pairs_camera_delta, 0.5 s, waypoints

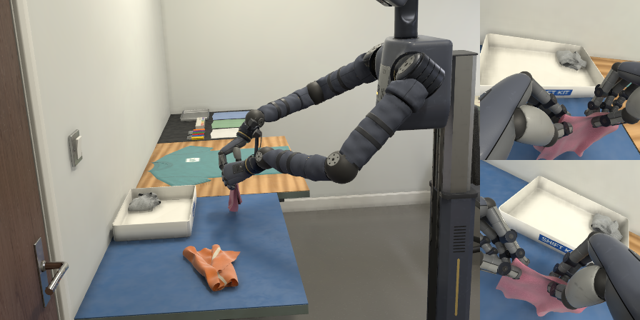R -33 50 2113, 7 99 -7, -100 7 -6, 0, tips 16 36 125, 21 52 126, 5 50 125, -13 47 122, -28 49 109. L -26 63 2051, -3 39 92, 99 -8 7, 0, tips 15 -35 126, 20 -51 126, 4 -50 127, -12 -47 121, -27 -49 109. Base. Camera 748, -6 -96 -26

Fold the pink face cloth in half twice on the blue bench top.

R: position x=+0 y=-1 z=+6 rotation rx=-1.1 ry=+0.1 rz=-0.2 thumb thumb_x=-1 thumb_y=+4 thumb_z=-1 index index_x=+0 index_y=-3 index_z=-1 middle middle_x=-1 middle_y=-1 middle_z=+0 ring ring_x=+0 ring_y=+0 ring_z=+0 little little_x=+0 little_y=+1 little_z=+0 | L: position x=+0 y=+1 z=-1 rotation rx=-0.2 ry=+0.0 rz=+0.0 grip=-1 thumb thumb_x=+2 thumb_y=-23 thumb_z=-8 index index_x=-1 index_y=+13 index_z=-5 middle middle_x=+1 middle_y=+7 middle_z=-4 ring ring_x=+0 ring_y=+0 ring_z=+0 little little_x=+0 little_y=-1 little_z=+0 | base forward=+0 left=+0 turn_left=+0.0
